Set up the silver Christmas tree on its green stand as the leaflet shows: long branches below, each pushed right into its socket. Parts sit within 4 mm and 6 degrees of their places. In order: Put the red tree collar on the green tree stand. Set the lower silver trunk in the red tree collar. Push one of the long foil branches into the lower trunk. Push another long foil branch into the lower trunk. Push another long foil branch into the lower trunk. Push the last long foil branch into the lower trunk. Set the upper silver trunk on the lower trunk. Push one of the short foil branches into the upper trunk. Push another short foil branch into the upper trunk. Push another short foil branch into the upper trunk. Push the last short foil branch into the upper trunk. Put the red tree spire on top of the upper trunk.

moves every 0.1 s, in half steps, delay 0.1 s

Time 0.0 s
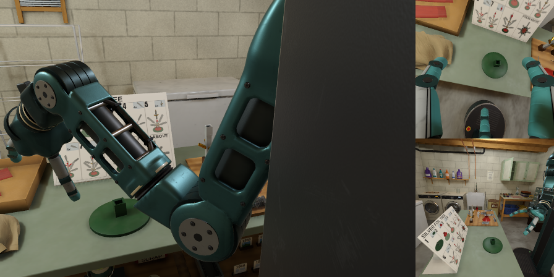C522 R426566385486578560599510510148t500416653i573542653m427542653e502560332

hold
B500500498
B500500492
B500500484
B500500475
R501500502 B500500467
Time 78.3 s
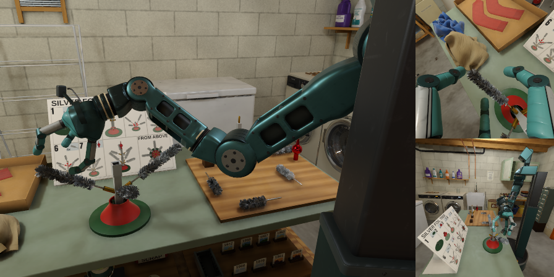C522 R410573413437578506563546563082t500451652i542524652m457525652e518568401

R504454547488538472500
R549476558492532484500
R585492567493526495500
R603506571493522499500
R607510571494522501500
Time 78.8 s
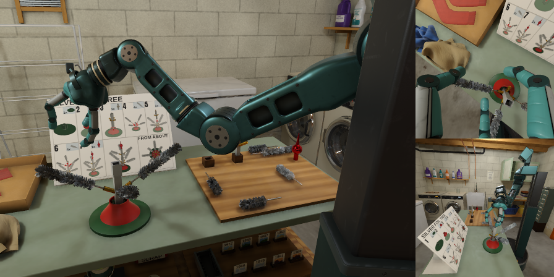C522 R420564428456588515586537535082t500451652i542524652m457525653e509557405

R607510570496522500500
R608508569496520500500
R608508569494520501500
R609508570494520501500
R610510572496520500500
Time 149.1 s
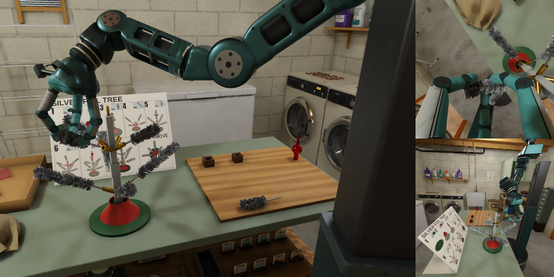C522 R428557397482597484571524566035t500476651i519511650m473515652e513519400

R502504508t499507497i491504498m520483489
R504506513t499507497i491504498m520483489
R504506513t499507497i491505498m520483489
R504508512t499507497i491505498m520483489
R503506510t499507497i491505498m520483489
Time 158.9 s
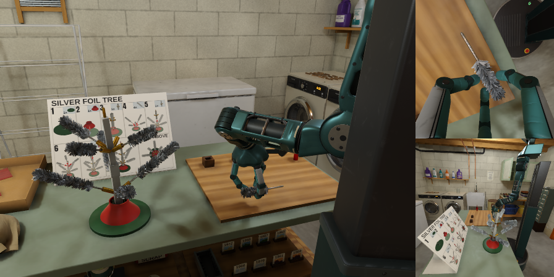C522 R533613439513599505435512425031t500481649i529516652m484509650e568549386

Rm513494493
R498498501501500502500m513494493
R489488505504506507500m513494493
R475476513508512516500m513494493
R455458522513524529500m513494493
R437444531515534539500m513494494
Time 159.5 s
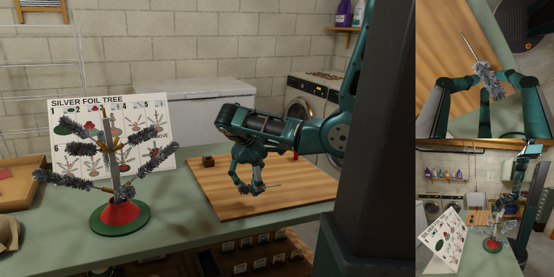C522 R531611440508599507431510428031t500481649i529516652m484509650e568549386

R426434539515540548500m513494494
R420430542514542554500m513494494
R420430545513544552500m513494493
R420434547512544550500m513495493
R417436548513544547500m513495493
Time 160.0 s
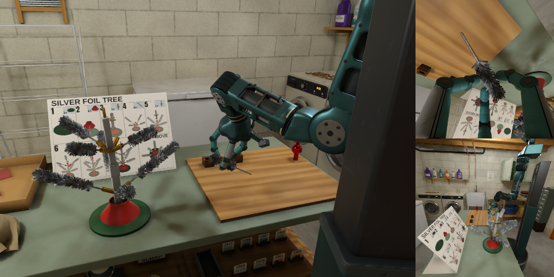C522 R510593450470592524411482458031t500481649i529516652m484509650e563548390

R416438551512544546500m513495494
R416440551509542549500m513495494
R415442549507540550500m513495494
R413442541499540552500m513495494
R413440528488538553500m513495494
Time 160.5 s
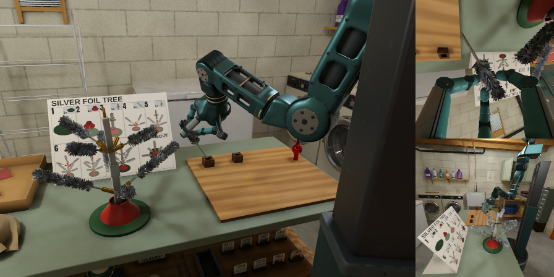C522 R486576465448569549418444491031t500481649i529517652m484509650e553545398

R411442505472536552500m513495494
R409446483458534550500m513495494
R410450467450532547500i478488491m513495494
R417456459447528542500m513496494
R435472459456520533500m514496494
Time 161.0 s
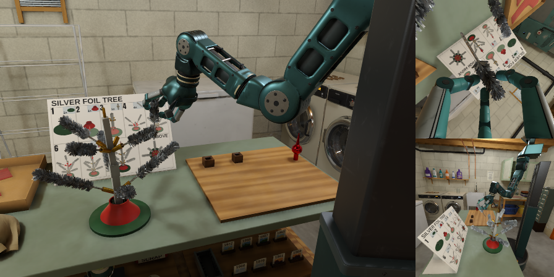C522 R461560464437557552455418536031t500481649i529516652m484509650e540538406

R454490463471514522500m514496494
R474504471484506513500i478488491m514496494
R487508479494502505500i478488491m514496494
Rt500506498i478488491m514496494
R501502497i478488491m514496494
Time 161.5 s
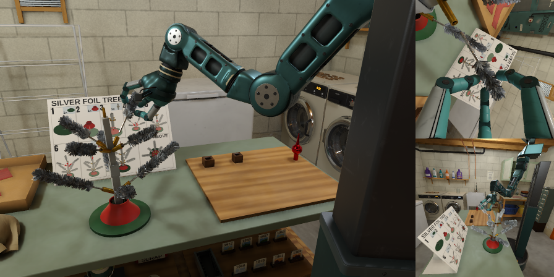C522 R449558455432557546476424560031t500481649i529517652m484509650e536535406

Ri478488491m514496494
Ri478488491m514496494
Ri478488491m514496494
R500502496500498500500i478488491m514496494
R500506491i478488491m514496494
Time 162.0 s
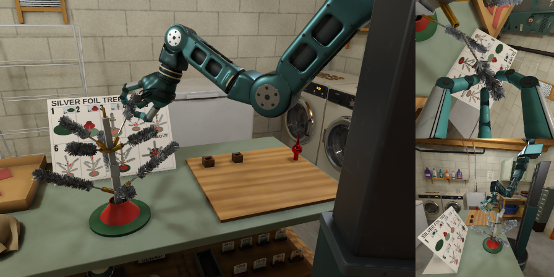C522 R449558454432558546475424560031t500481650i529517652m484509650e536536406

R499508489i478488491m514497494
R499506489i478488491m514497494
R497506490i478488491m514497494
R497506490i478488491m514497494
R497508490i478488491m514497494
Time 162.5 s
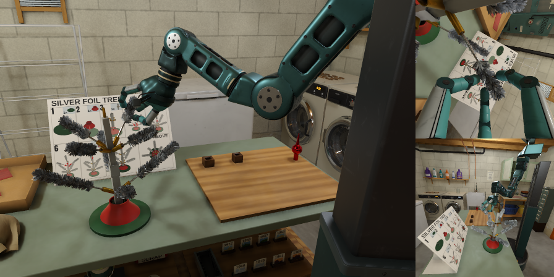C522 R449560452432557545475424559031t500481650i529517652m484509650e537536405

R497508490i478488491m514497494
R497508490i478488491m514497494
R499508489i478488491m514497494
R498508487i478488491m514497494
R496508488i478488491m514497494
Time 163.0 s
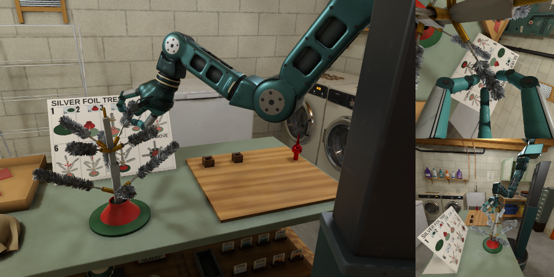C522 R448562449432558545475424559031t500481650i529517652m484509650e537537403

R496508488t500507497m513493493
R497508490
R499506494i479488491
hold
hold
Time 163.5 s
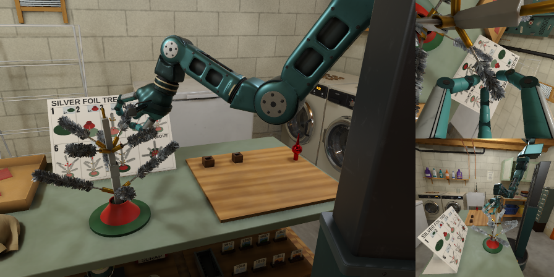C522 R447564447432557545475424559030t500481650i529517652m484509650e538538401

hold
R500500500t500503499i489494497m507496497
Rt500499500i499500500m501500500
Ri501500500m499500500
Rt500498500m498501500
Rt500498500i500500499m498501500
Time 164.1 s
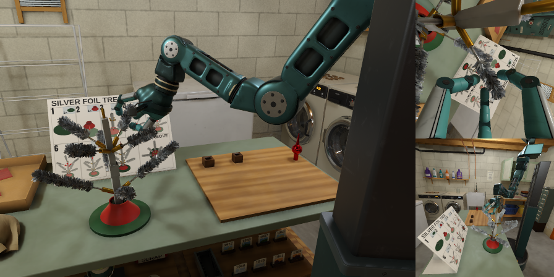C522 R448564447432558545475424560033t500481650i531518653m483510651e538538402

R501498502t500497500i501501499m498501500
R507492501t500487502i507504500m488507501
R514484502t500481502i512507500m482510501
R527472500503498501500t500478502i514508500m480511501
R540460500510496502500t500484501m486508501
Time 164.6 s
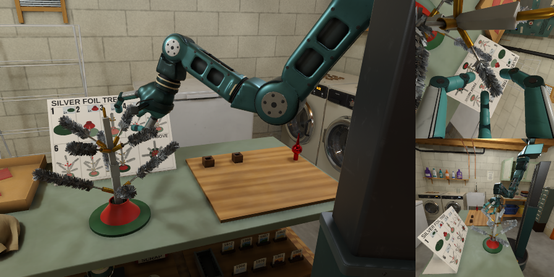C522 R449562447432558545475424559055t500467651i537522653m472516652e538538402

R555456499525490501500i504502500
R568456497541484497500i499500500
R580462500555480490500i497498500
R588470505563476484500i496498500
R592488523558474469500
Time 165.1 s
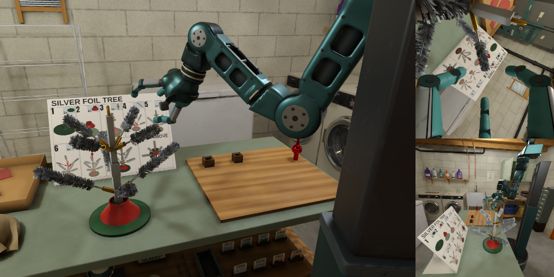C522 R465551447427545551467411532082t500452652i545526653m458524653e550544396

R595506542550476453500
R596520557541476439500
R595530564533474432500
R597534568529470429500
R599534567528466430500
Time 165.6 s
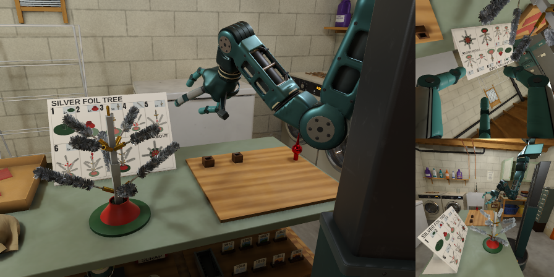C522 R491553459434553553429432481080t500452652i542524653m458524653e560548392

R600534566523464430500
R599534567520462429500
R597534568517458431500
R597536568513454433500
R598536570510452435500
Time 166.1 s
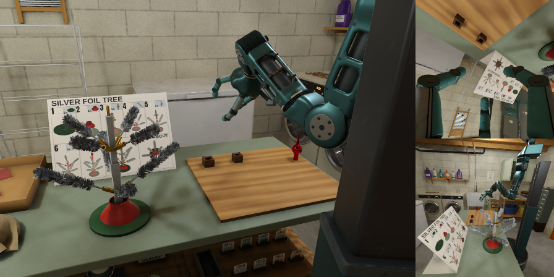C522 R518562476458578547419491443080t500452652i542524653m458524653e565548395

R599536569507452438500
R599536567503462449500
R599536564500472460500
R601538563497488472500
R603540562495502485500
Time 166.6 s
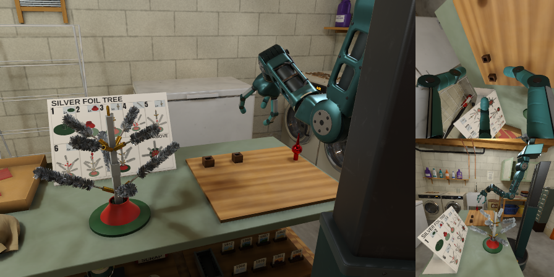C522 R545572494485591539452528417080t500452652i542524653m458524653e569548399

R602540561496510491500
R603540558496512493500
R600540557497512495500
R598540556497512495500
R584544547497512495500
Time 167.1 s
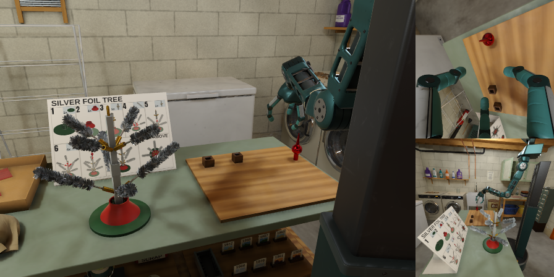C522 R573583510497593536450529419080t500452652i542524653m458524653e573545410

R565544537498510496500
R539536523
R517524512
R504512503
R500504500
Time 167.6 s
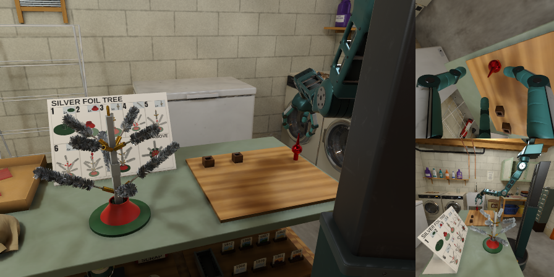C522 R588593518502594534446529421080t500452652i542524653m458524653e577541419

hold
R500500500
R500504500t500503500i498499500m502499500
R498530501499502498500t500508500i493496500m507496500
R498558501t500512500i490494500m510494500
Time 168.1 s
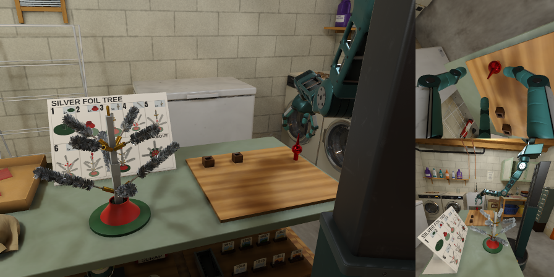C522 R589595518502594534445530422078t500453652i541524653m459524653e577541419

R498572501t500512500i489494500m511494500
R500572500t500502499i497498499m503498499
R500562500t500506499i492496498m508496498
R500546500t500503500i497498500m503498500
R499530498t500503500i496498500m504498500
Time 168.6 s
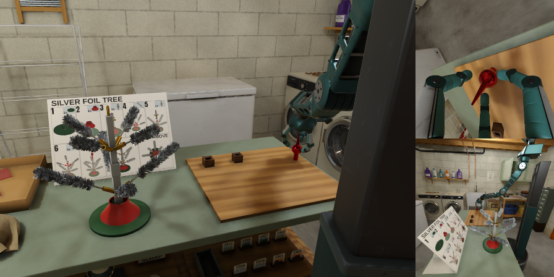C522 R588613519503594533445529422051t500466652i529517651m471517652e577538424

R499518498t500500501i500500501m500500501
Rt500503499i497498499m503498499
R500502500t500500501i500500501m499500500
hold
Rt500499501m498501501
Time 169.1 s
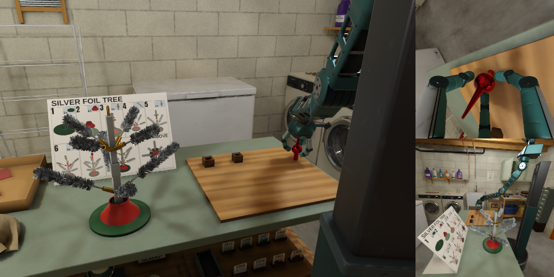C522 R588616518503594534445530422046t500468652i527516652m473515652e577537426

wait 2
Rt500506500i495497500m504498500
hold
Rt500506500i495497500m505497500
Ri494497499m504497500
Rt500501499i499499499m504497500
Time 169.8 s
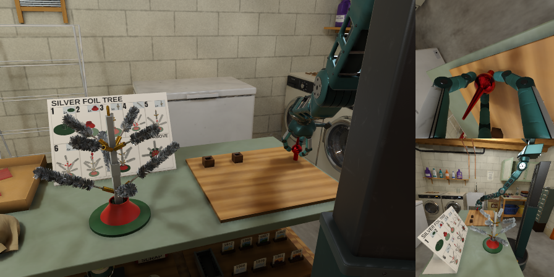C522 R588616518503594534445530422039t500473653i524514653m476514653e577537426

Rt500505498i495497498m503498499
Rt500510496i490494495m508495496
Rt500512496i486492494m512493494
Rt500509497i488493496m509495496
Rt500509497i489493496
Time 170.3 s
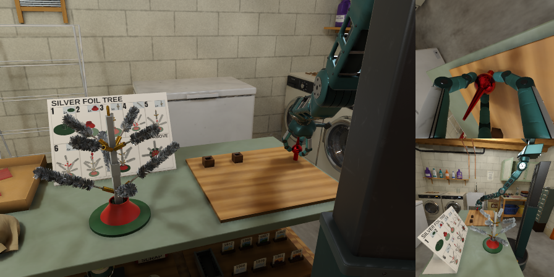C522 R588616518503594534445530422036t500474653i523513653m478513652e577537426

hold
hold
R500490500
R500480500
R500470500
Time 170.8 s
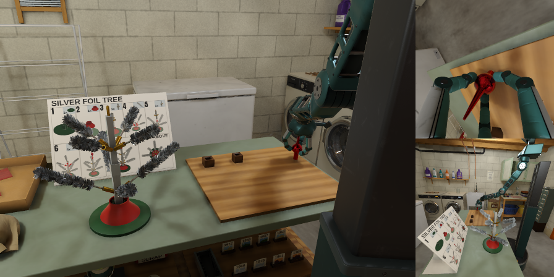C522 R588615518503594534445530422036t500474653i523513653m477513652e577537426

R500466500
R500464500
R500468500
R500482500
hold
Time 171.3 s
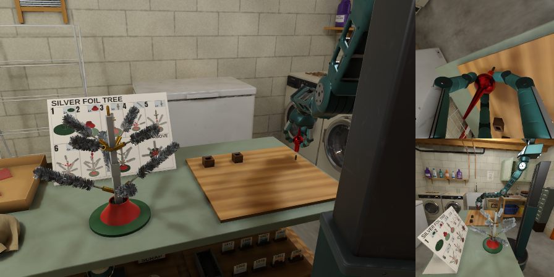C522 R588606518503594534445530422036t500474653i523513653m477513652e577540422

hold
R487492493500498500500
R471482483500494500500
R445472467500488500500
R425460457500484500500
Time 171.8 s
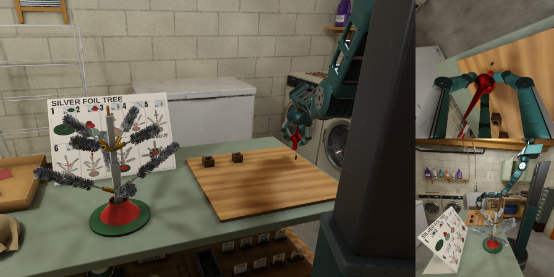C522 R584604516502594534447530420036t500474653i523513653m477513652e576541419

R412452450500480500500i488492495m510495496
R408448446500478500500t500511496i487491494m511494495
R405450445501478502500i485491493m512493494
R406450447501480502500t500512495i485490493m513493494
R406450447500478500500i485490493
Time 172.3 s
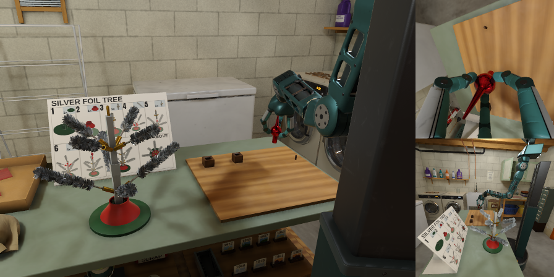C522 R560590501495594534463530412035t500474653i523513653m478513652e571547403

R406450447500478500500i485490493
R405450445498478501500t500512496i485490493
R405450445496476502500
R403452446496476502500
R402452444497476504500
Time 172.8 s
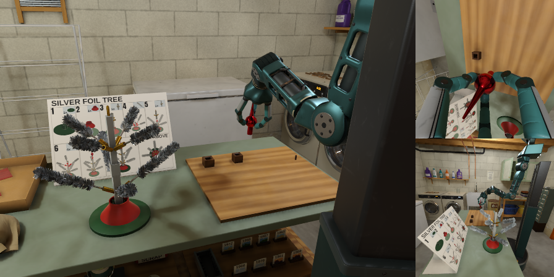C522 R534577486488594532483530406035t500474653i523513653m478513652e568548396

R404452443499474503500i485490493
R405452445498474501500i485490493
R405452445496476502500i485490493
R407452444497476504500i485490493
R404452443499474503500i485490493
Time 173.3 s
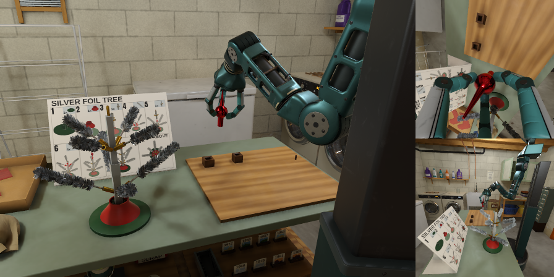C522 R508564470480594527504529404035t500474653i523513653m478513652e562547396

R404454443499474503500i485490493
R406452442499476503500t500509497i489492495m508496497
R406452442499476503500i489492495
R407452444500476500500i489492495
R405450445502476499500i489492495m509495497
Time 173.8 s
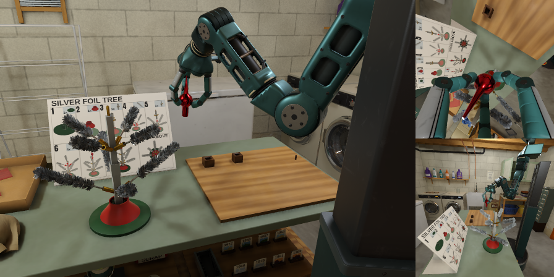C522 R482551454473594522526529408036t500474653i523513653m477513652e548543398

R405450445501476497500i489492495
R407450444501476497500i489492495
R407450444501476497500i489492495
R407452444502476499500i489492495
R412456446502478499500i489492495
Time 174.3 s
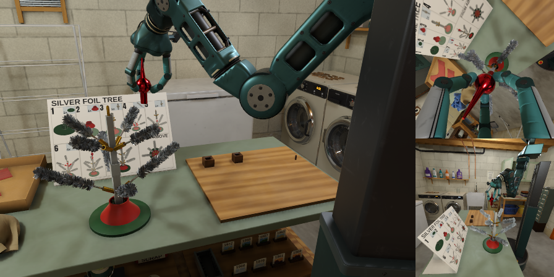C522 R456537438471594517547529416036t500474653i523513653m477513652e529534398

R419462449502480499500i489492495
R438482462500484500500i489492495
R459502476500488500500i489492495
R480514488i489492495
R494516496i489492495
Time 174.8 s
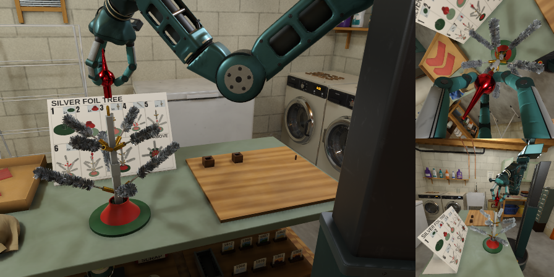C522 R439532427471595514559529425036t500474653i523513653m477513652e517524395

Ri489492495
R501504502i489492495
Ri489492495m509495497
Ri489492495
Ri489491495
R502504499i489491495
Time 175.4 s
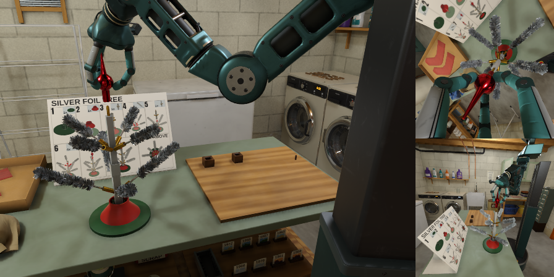C522 R439534427470594514559530425036t500474653i523513653m477513652e517525394

R502510499499500503500i489491495
R500514500i489491495
R501514502i489491495
R501514502i489491495
R501516502i489491495
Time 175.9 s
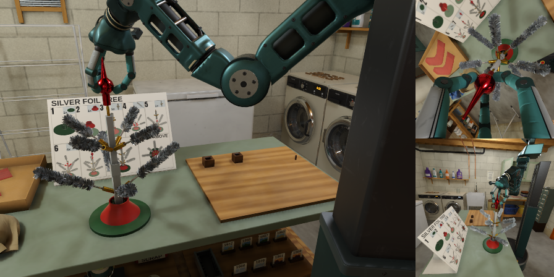C522 R439537427469594513559530425036t500474653i523513653m477513652e519527394

R502516504i489491495
R503514505i489491495
R504514507i489491495
R504516509i489491495
R503516505i489491495
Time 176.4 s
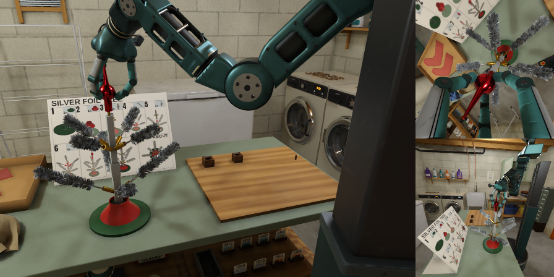C522 R439541428469594513559530425036t500474653i523513653m477513652e521528394

R501514502i489491495
R500508500i489491495
Ri490491495
Rt500510496i488490494m510495496
Rt500511496i487490494m512494495
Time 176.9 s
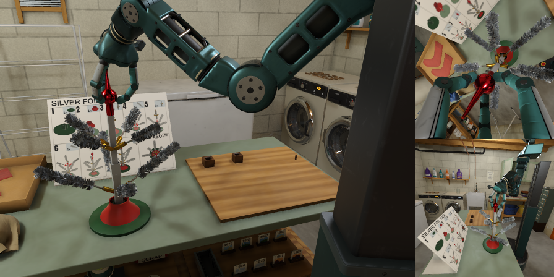C522 R440543429469594513558530425036t500474653i523513653m477513652e522529394

Rt500509496i490492495m509495496
R500500500t500503499i497497499m503498499
Rt500499500i501500500m499500500
Rt500499500i501501500m499501500
R500498500t500498500i501501500m498501500
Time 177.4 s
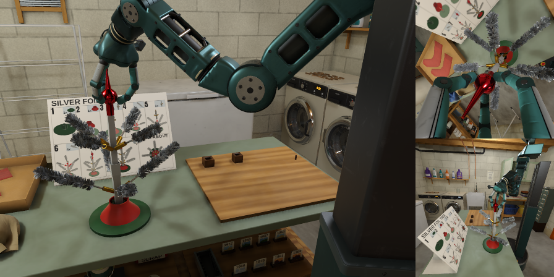C522 R440543429469594513559530425037t500473653i524514653m477513652e522529394

R500492500t500498500i502501500m498501500
R500480500t500494500i504503500m495503500
R500466500t500490500i509505500m491505501
R500454500t500486500i512507500m487507501
R501448497t500484499i514508499m485509500
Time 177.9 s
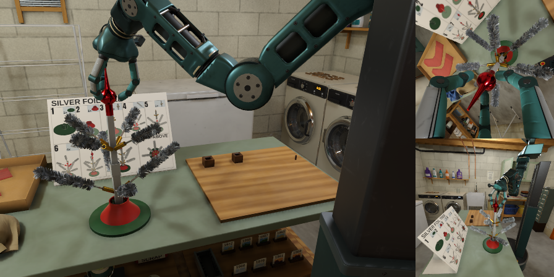C522 R440539429469594513558530425051t500466653i529517653m471517652e521528395

R499446494498500501500t500486499i512507499m487507499
R490454480496500500500m492505500
R481464462494502496500
R469476444491500500500
R460484429489498505500
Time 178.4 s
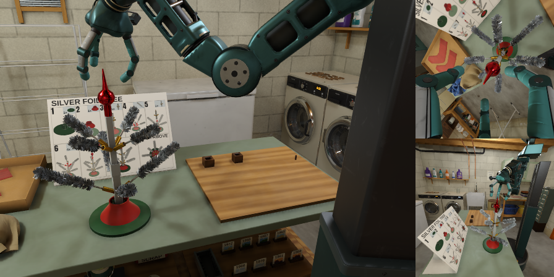C522 R438527424470595511558527423087t500448652i544526652m455526653e514521394

R465488421490496507500
R476486425495496507500
R489492443499498503500
R499496462502500499500
R504500480
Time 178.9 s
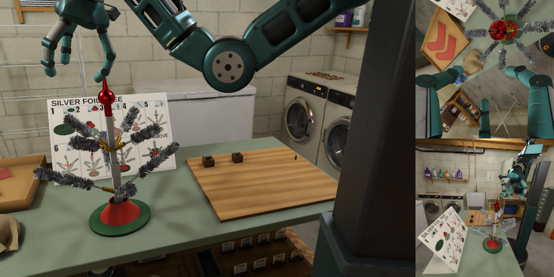C522 R430523405465594504559525423088t500447652i545526652m455526653e510518386

hold
hold
hold
hold
hold
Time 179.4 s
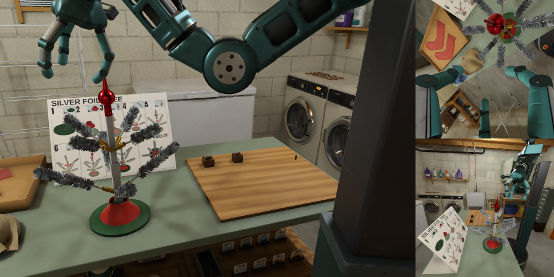C522 R431523403466594505559525423088t500447652i545526652m455526653e510518384

hold
hold
hold
hold
hold
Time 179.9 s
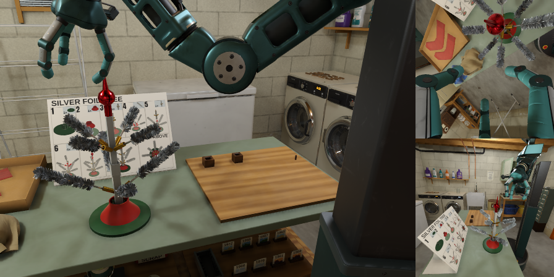C522 R431523403466594505559525423088t500447652i545526652m455526653e510518384

hold
hold
hold
hold
hold
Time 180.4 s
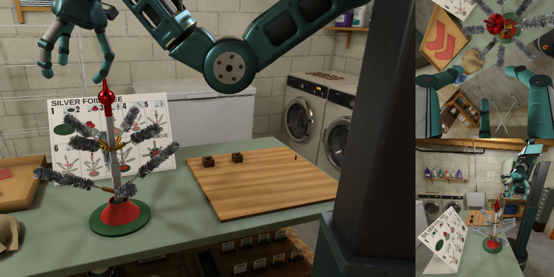C522 R431523403466594505559525423088t500447652i545526652m455526653e510518384

done
